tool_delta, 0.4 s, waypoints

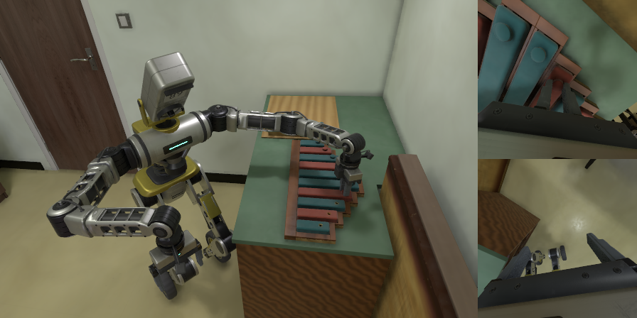R -212 753 501, 0 100 0, -80 0 -61, 110. L 339 816 866, 0 100 0, 17 0 -99, 20. Base. Camera 1652, -4 60 80, 100 7 0

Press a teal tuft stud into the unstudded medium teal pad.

R499500500 L500500496500500500517 B500500500
